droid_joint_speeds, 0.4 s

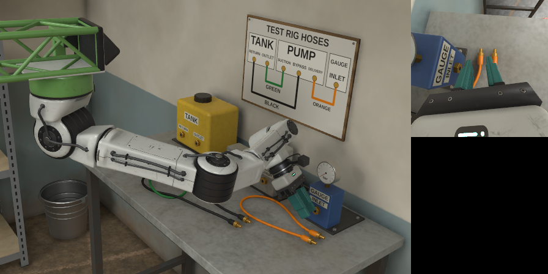R joints 51 80 -86 82 -142 95 92, 932 -219 73, 28 -59 -75, -90 -43 0, 30. Torso joints 389. Base. Camera 45 -1106 789, 48 79 -38, 86 -51 4

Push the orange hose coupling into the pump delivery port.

[0.00, -0.01, 0.00, 0.00, -0.01, -0.01, 0.00, 0.68, 0.000, 0.000, 0.000, 0.000]
